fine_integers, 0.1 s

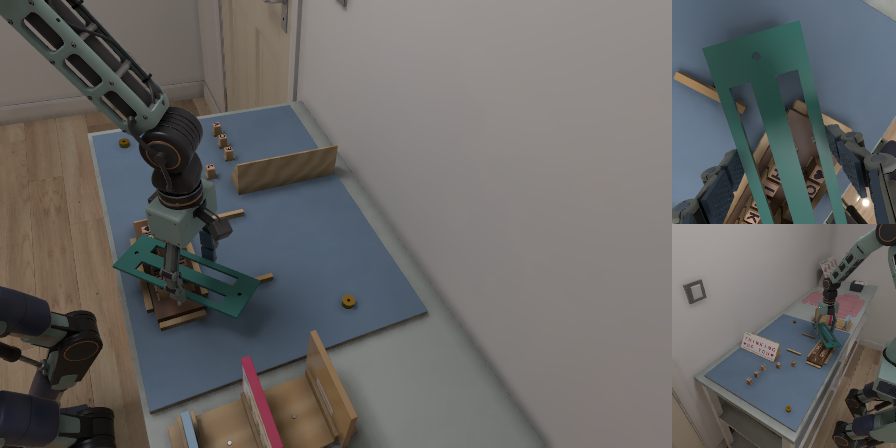R 415 -128 97, 0 0 -100, -73 -69 0, 83. Base. Camera 351 -670 781, 37 59 -72, 90 -42 11
41509,-12846,9662,28806,-12421,29,8301,0,0,0

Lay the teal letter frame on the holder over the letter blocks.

40126,-9698,9536,26491,-16733,-13,7334,1,6,0
